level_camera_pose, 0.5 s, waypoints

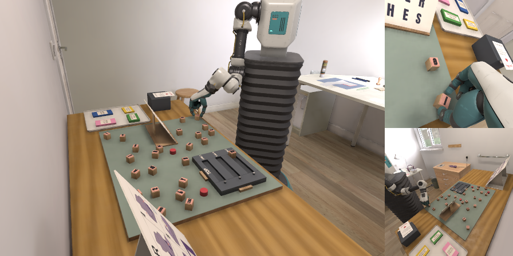R 34 487 1164, 0 100 0, -95 0 30, 13, tips 15 27 124, 15 67 125, 6 43 74, -10 40 66, -22 39 59. Base. Camera 534, 1 44 90, 100 -2 0
R508622541500600500405500530013t500500500i500500500m500500500r500500500l500500500 B500500500

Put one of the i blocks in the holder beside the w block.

R508623541500600500405500530010t500503500i500495500r500499499l501500500
